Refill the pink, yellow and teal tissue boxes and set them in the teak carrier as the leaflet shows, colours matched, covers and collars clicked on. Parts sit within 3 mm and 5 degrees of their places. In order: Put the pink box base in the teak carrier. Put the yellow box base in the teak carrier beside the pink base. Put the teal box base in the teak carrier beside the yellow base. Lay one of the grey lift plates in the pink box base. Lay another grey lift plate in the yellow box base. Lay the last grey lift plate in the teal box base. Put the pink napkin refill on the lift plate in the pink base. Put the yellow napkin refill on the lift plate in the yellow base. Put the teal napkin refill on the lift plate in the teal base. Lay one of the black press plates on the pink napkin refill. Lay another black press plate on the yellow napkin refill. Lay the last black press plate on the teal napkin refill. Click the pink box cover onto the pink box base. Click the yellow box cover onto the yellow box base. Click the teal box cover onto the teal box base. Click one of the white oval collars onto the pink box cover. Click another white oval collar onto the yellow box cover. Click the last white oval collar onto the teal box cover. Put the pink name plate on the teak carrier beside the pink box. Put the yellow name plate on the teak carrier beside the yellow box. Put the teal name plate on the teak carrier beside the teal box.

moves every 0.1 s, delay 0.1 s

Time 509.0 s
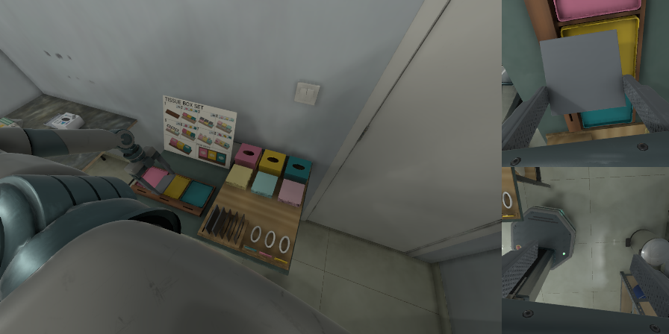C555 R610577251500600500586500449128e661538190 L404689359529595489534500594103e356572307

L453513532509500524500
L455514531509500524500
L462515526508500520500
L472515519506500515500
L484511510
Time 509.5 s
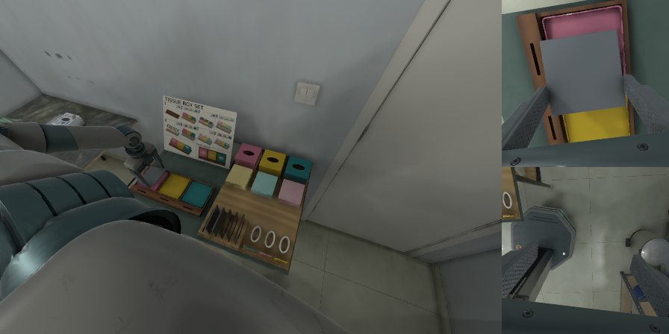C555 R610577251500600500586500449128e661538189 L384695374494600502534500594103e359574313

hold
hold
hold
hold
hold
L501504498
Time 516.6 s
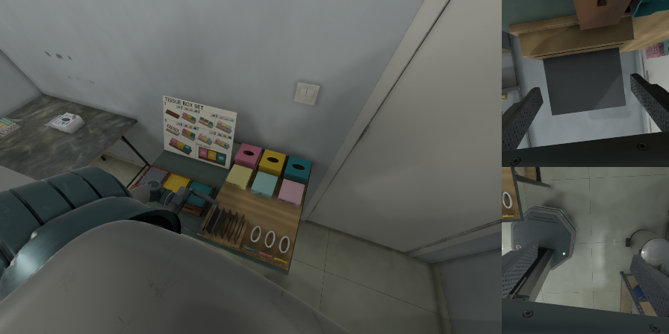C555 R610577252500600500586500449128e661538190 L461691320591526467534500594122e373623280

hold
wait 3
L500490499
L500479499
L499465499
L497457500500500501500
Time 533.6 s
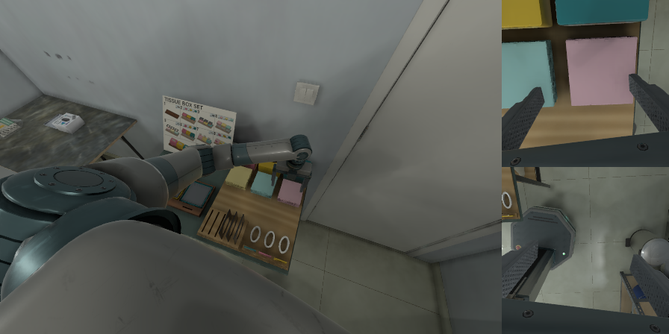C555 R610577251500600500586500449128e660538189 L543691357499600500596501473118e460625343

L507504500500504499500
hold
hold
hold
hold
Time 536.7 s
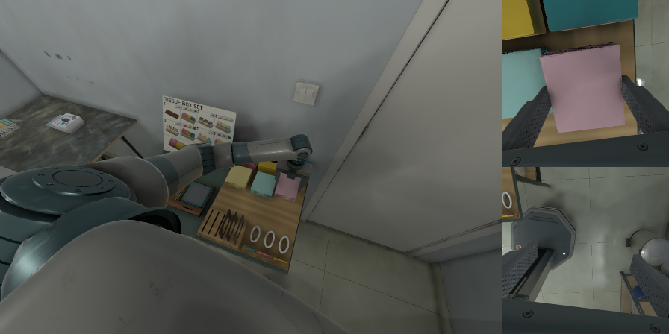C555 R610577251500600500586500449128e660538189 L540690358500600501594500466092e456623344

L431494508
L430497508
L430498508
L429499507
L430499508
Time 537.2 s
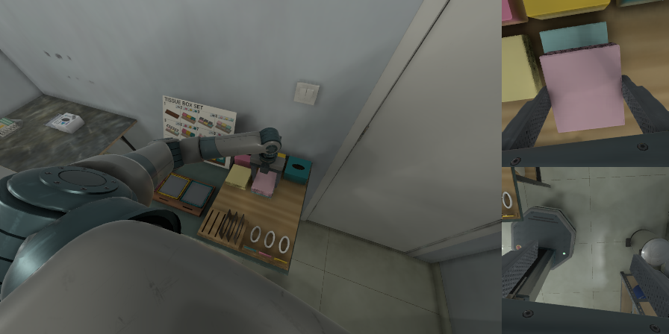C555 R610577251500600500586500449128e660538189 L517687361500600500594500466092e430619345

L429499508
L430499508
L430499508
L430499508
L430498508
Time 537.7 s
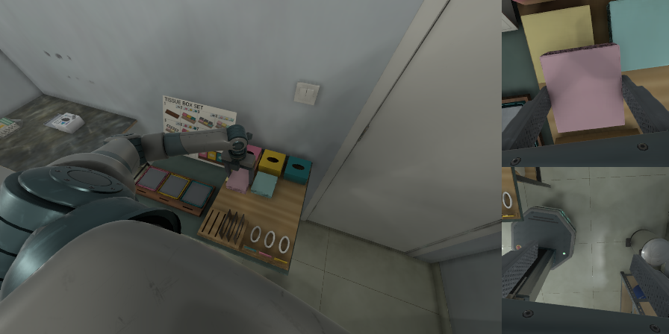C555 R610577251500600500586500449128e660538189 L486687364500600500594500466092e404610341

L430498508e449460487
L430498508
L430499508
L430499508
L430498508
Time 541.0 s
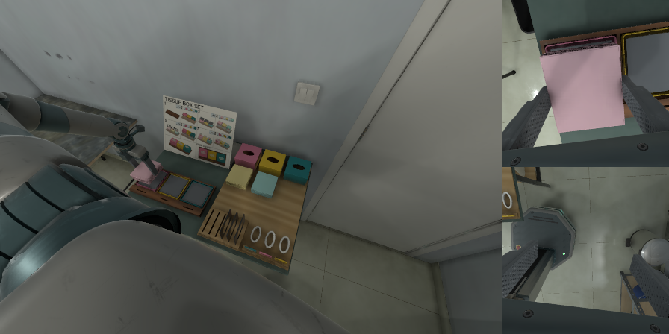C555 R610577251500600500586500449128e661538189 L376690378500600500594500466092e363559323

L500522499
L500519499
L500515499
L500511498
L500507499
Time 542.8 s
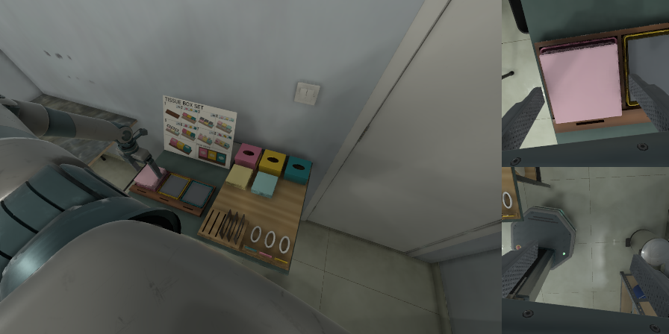C555 R610577251500600500586500449128e661538189 L378694378500600500594500466118e364562323

L564486499
L569494500
L571499500
L572501500
L572501499
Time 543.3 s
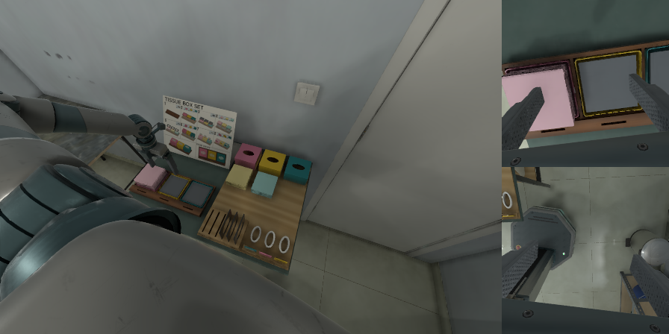C555 R610577251500600500586500449128e661538190 L401688379499600500594500466118e365565325

L572501499e521541514
L572501499
L572501499
L572501500
L572501500
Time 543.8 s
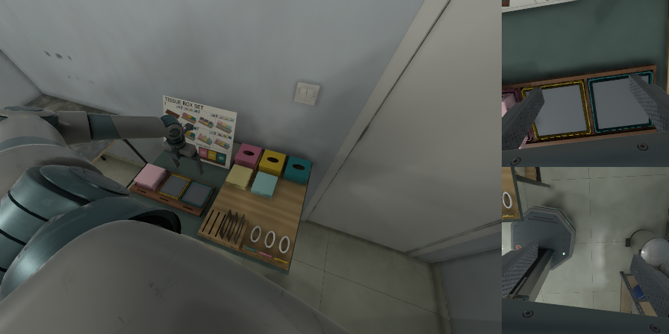C555 R610577251500600500586500449128e661538189 L430689379500600500594500466118e373581330

L572501500
L572501500
L572501500
L572502499
L571504499
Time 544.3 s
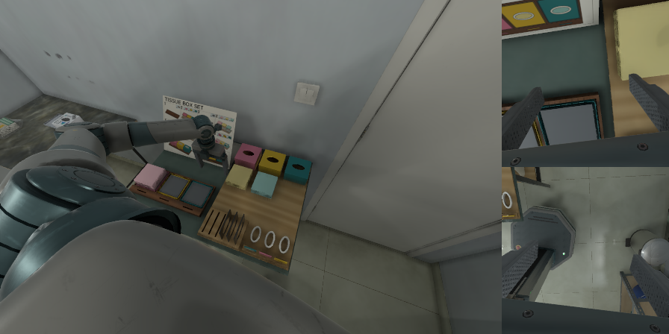C555 R610577251500600500586500449128e661538189 L457689379500600500594500466118e389599337

L567506499e554528517
L553510499
L536511500
L519509499
hold
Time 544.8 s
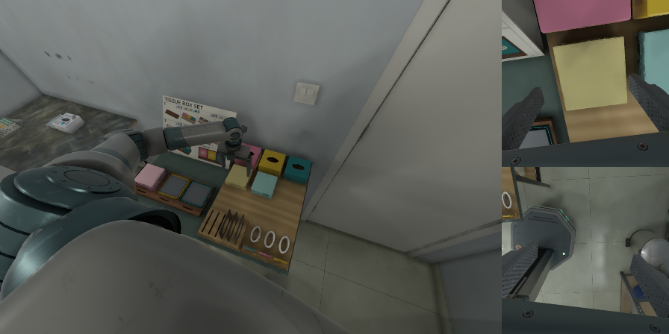C555 R610577251500600500586500449128e660538189 L484693379499600499594500466118e408610343

hold
L500500499
hold
hold
hold
hold
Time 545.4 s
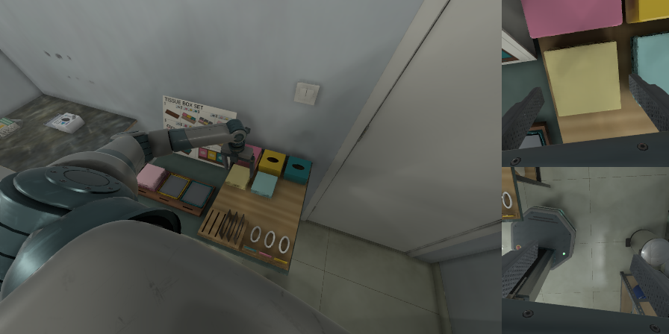C555 R610577251500600500586500449128e660538189 L486694379500600500594500466118e411611343

L499499499
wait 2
L499508500
L499516500
L499521499
L499521499
L499518499
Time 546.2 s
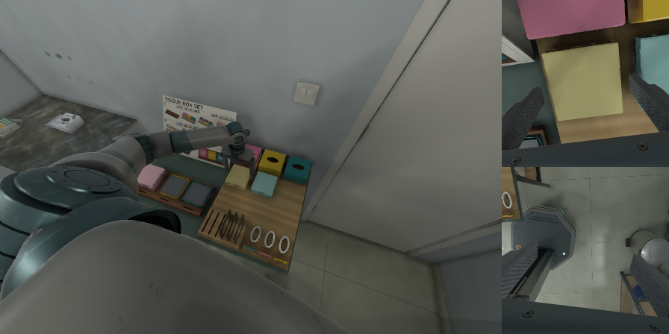C555 R610577251500600500586500449128e660538189 L486698379500600500594500466118e411613343

L499515499
L499510499
L500507499
hold
hold
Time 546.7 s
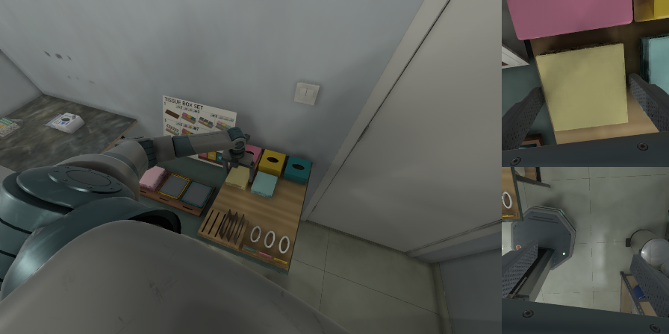C555 R610577251500600500586500449128e660538189 L486704379500600500594500466118e413615342

hold
L499499500500500500472
hold
hold
hold
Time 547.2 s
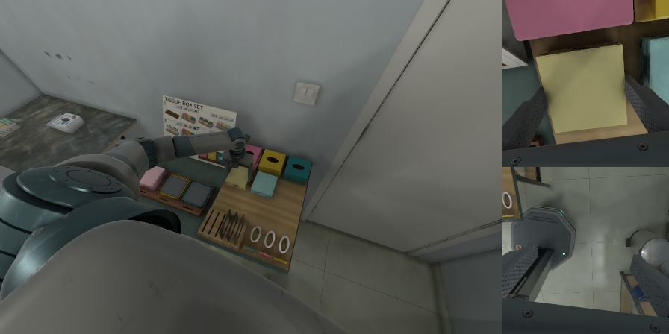C555 R610577251500600500586500449128e660538189 L486705379500600500594500466097e413615341

hold
hold
L499491499
L498480499
L496466498
L491458496
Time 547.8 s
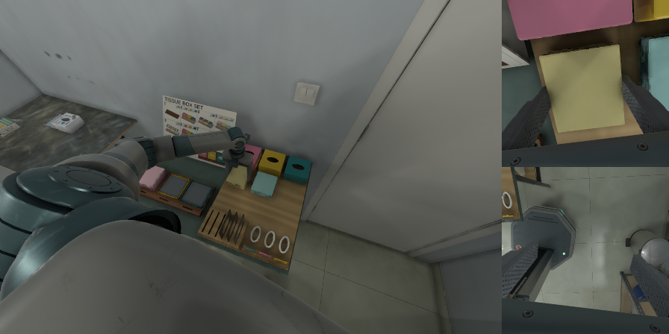C555 R610577251500600500586500449128e660538189 L486703379500600500594500466092e412615342

L476458492
L461465487
L446477485
L437488485
L432495487
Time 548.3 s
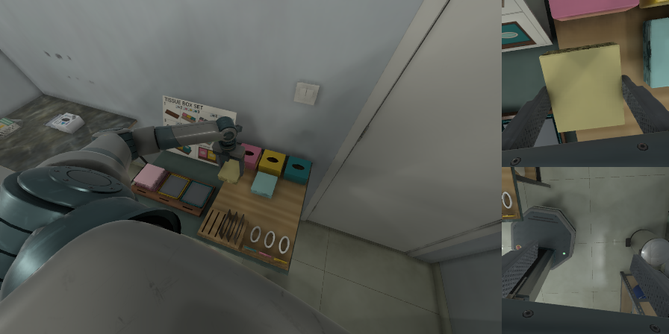C555 R610577251500600500586500449128e660538189 L478689377500600500594500466092e399605341

L431497489500500500500
L430498490
L431498491
L431498491
L431497492
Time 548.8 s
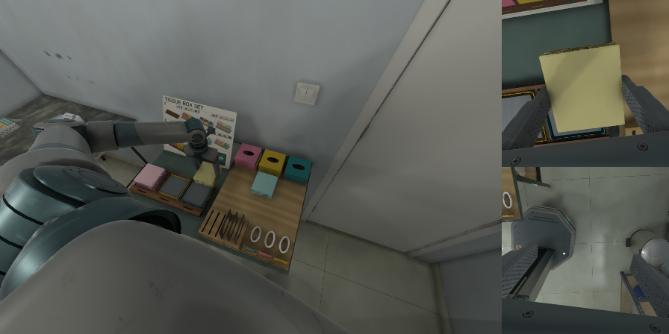C555 R610577251500600500586500449128e661538189 L448687372500600500594500466092e379590332

L430497492
L430498493
L431500492
L435503493
L448506494
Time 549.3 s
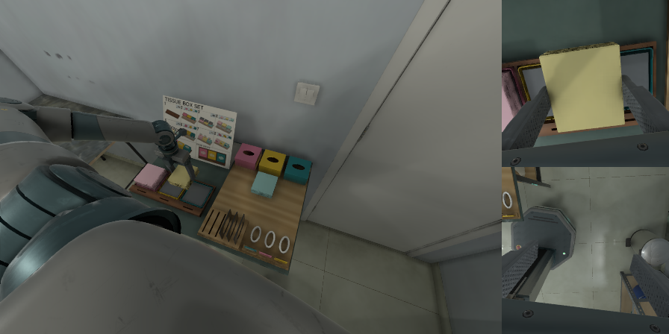C555 R610577251500600500586500449128e661538189 L423687369500600500594500466092e366569326

L464509495
L481507497
L491504498
hold
hold
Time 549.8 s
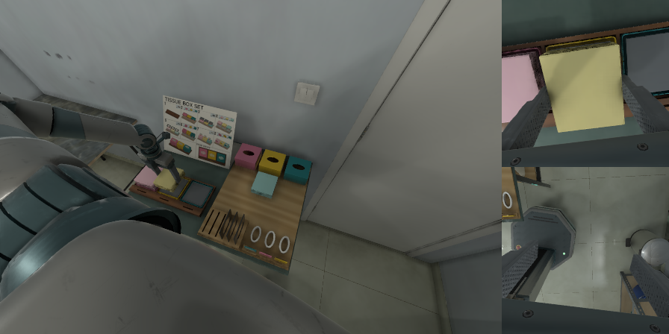C555 R610577251500600500586500449128e661538189 L406690367500600500594500466092e364562324

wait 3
L501499499
hold
hold
L500508498
L500516498
L500523498
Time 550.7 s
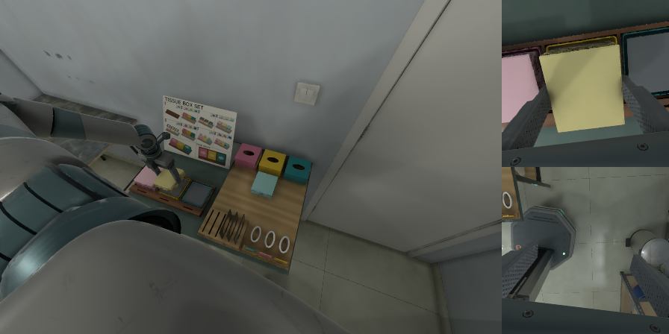C555 R610577251500600500586500449128e661538189 L406690367500600500594500466092e364563324

L500523499
L500520499
L500516499
L500512499500500500500
L500508499
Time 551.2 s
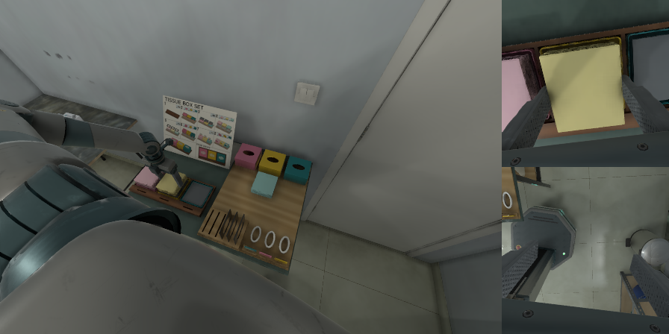C555 R610577251500600500586500449128e661538189 L406699367500600500594500466092e365571324

hold
L500501499500500500522
hold
hold
hold
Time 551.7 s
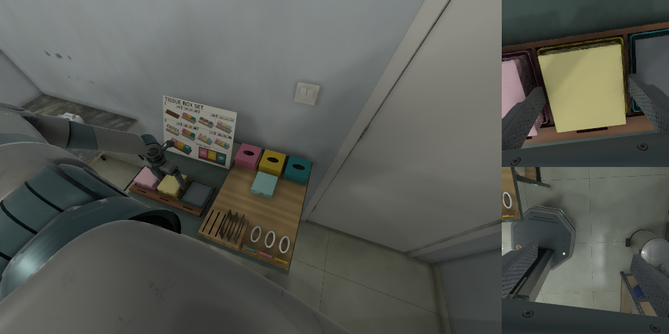C555 R610577251500600500586500449128e661538189 L406702367500600499594500466114e366573324

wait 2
L500490499
L501479499
L507467499
L517462498500500500504
L535466498
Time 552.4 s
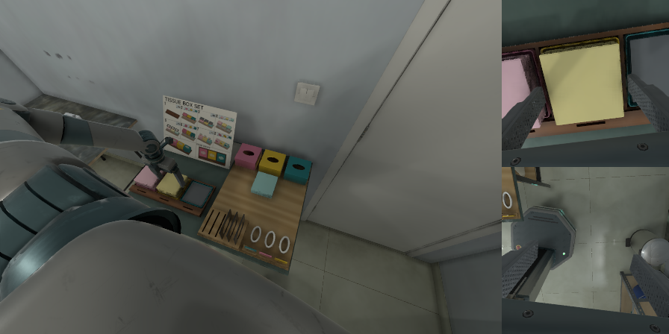C555 R610577251500600500586500449128e661538189 L407695367500600500594500466114e365569324

L552475499
L565487500
L570495499e521544514
L572499499
L572500499
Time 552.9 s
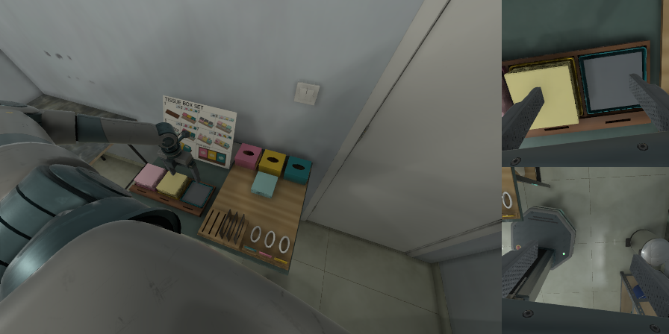C555 R610577251500600500586500449128e661538190 L429688367500600499594500466118e368574327

L573501499
L573501499
L573501499
L572501500
L572501500
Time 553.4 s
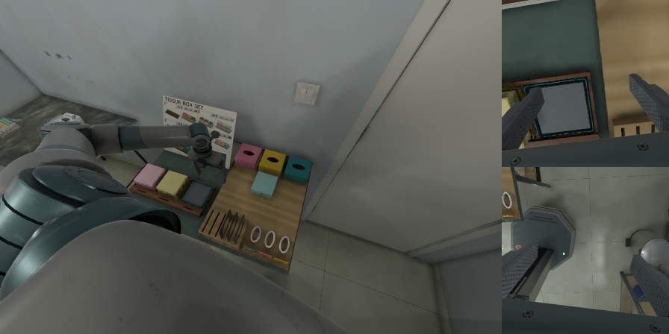C555 R610577251500600500586500449128e661538189 L455688367500600499594500466118e382594334

L572501500
L573501499
L572501499
L572501499501500500500
L572502499
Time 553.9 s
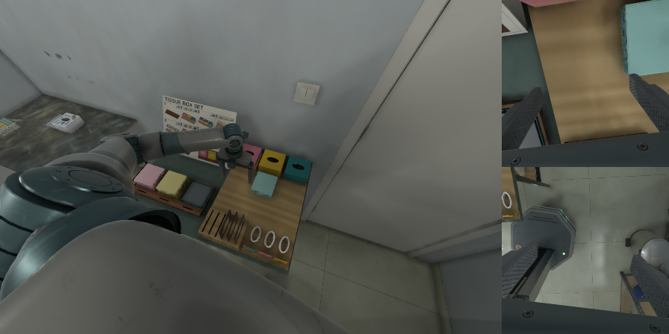C555 R610577251500600500586500449128e660538189 L488689368500600499594500466118e405611341

L571504499e567520512
L567506500
L553509500
L537511500
L519509499
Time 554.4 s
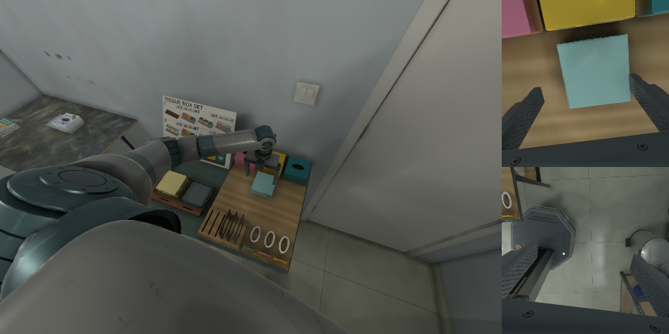C555 R610577251500600500586500449128e660538189 L514692368499600500594501466118e431619345

hold
hold
hold
hold
hold
hold
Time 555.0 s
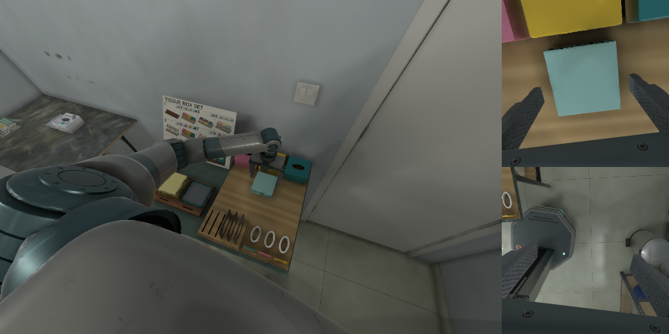C555 R610577251500600500586500449128e660538189 L517694368500600500594500466118e436621345

hold
L498500500
hold
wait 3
L499507500
L498515500
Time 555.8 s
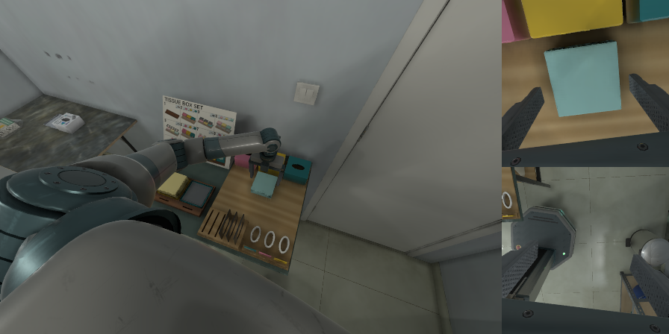C555 R610577251500600500586500449128e660538189 L517694368500600500594500466118e435621345

L498521499
L499520499
L499518499
L499515499
L499511499
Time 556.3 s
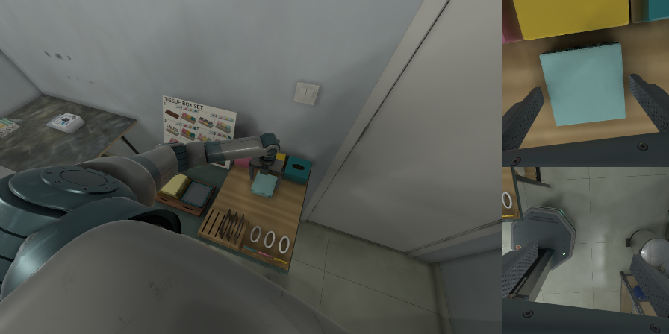C555 R610577251500600500586500449128e660538189 L517701368500600500594500466118e436623343

L499507500
hold
hold
L499500499
L499500499500500500472
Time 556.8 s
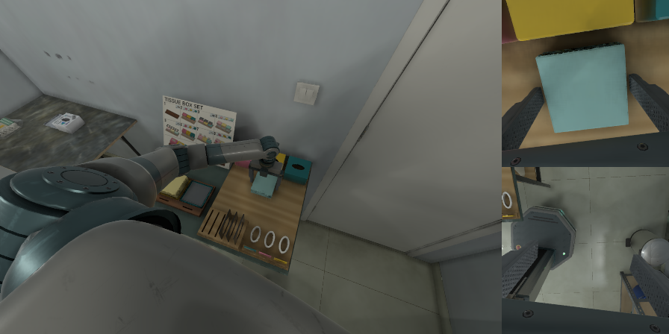C555 R610577251500600500586500449128e660538189 L517704368500600500594500466118e437624342

hold
hold
L499499500
hold
hold
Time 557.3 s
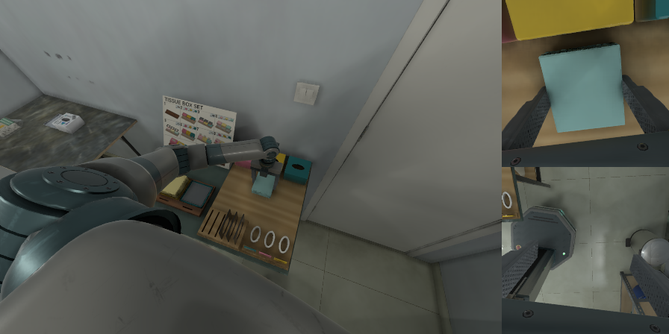C555 R610577251500600500586500449128e660538189 L517705368500600500594500466093e437624342

hold
L499490500
L497480499
L492468499
L484461497
L470460495
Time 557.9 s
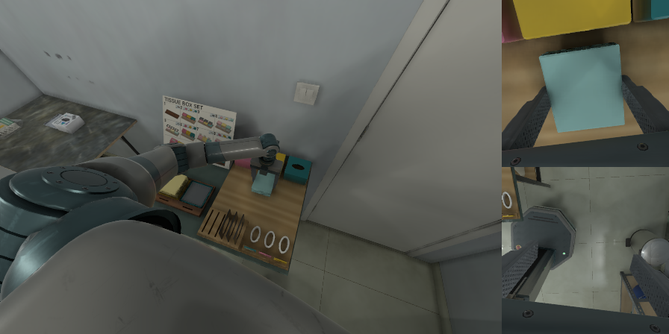C555 R610577251500600500586500449128e660538189 L516700368500600500594500466092e435623343

L456465493
L443476491
L436486490e439478493
L432493490e437475490
L431497490
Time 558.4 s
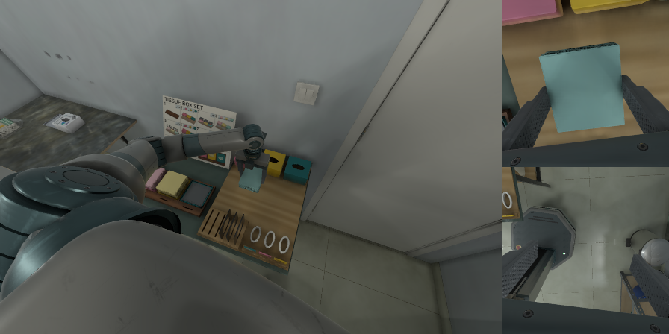C555 R610577251500600500586500449128e660538189 L500687365500600501594500466092e417616343

L431498490
L431498490
L431498490
L431498490500500500500
L432498489
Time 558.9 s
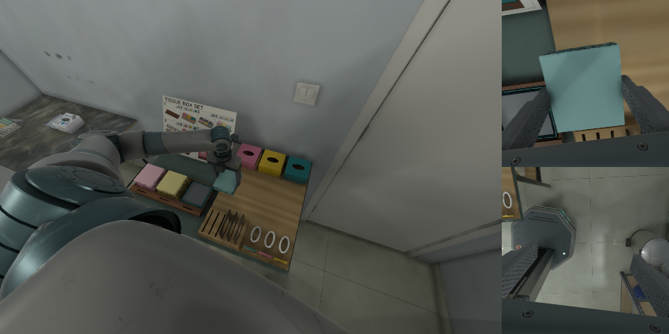C555 R610577251500600500586500449128e660538189 L472687362500600500594500466092e392604337

L432499490
L433501489
L435503490
L449507492
L464509494
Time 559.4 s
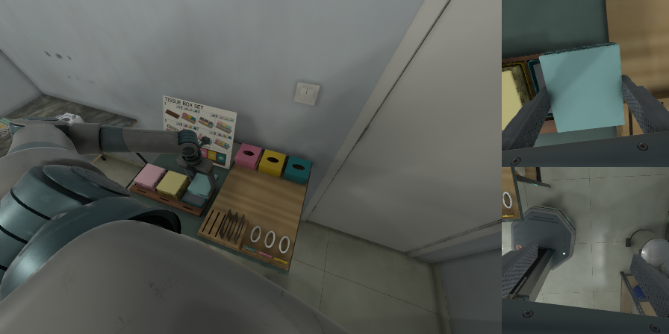C555 R610577251500600500586500449128e661538189 L445687358500600500594500466092e373585329

L481508497
L491504498
hold
hold
hold
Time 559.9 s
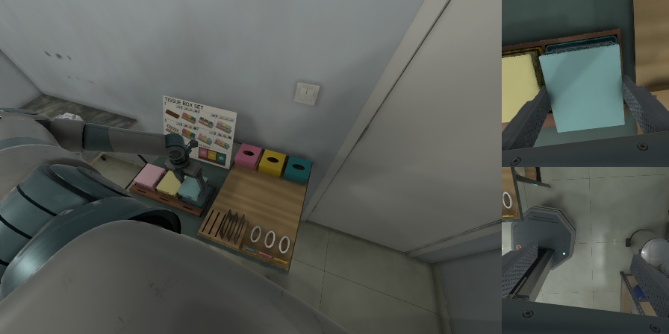C555 R610577251500600500586500449128e661538189 L436690356500600500594500466092e369579326

hold
hold
hold
L501499499
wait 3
L500508499
L500518498
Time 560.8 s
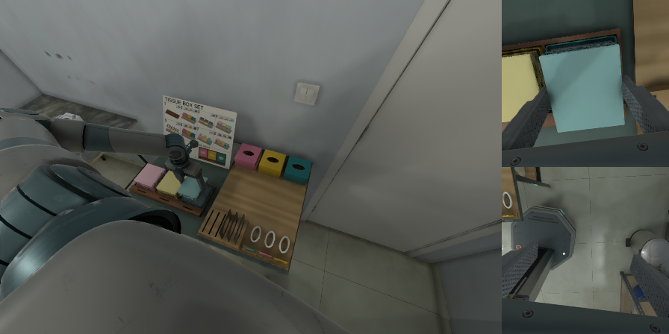C555 R610577251500600500586500449128e661538189 L436690356500600500594500466092e369579327

L500524498
L500524498
L500520499500500500500
L500516499
L500512499
